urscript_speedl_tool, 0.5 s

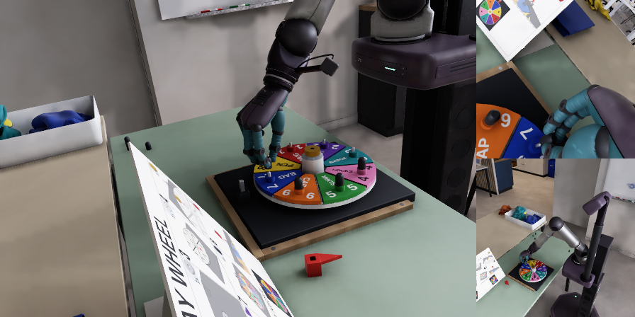R 16 347 678, 0 100 0, -77 0 -64, 7, tips 16 36 124, 24 59 125, 7 57 126, -10 43 56, -22 42 51. Base. Camera 448, -6 45 89, 99 12 0

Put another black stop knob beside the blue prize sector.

speedl(in_tool([-0.002, -0.001, 0.037, 0.00, 0.00, 0.00]), a=5)
rq_move(255)
set_thumb([0.000, 0.000, 0.000])
set_index([0.000, 0.000, 0.000])
set_middle([0.000, 0.000, 0.000])
set_ring([0.000, 0.000, 0.000])
set_little([0.000, 0.000, 0.000])
set_base([0.000, 0.000, 0.000])
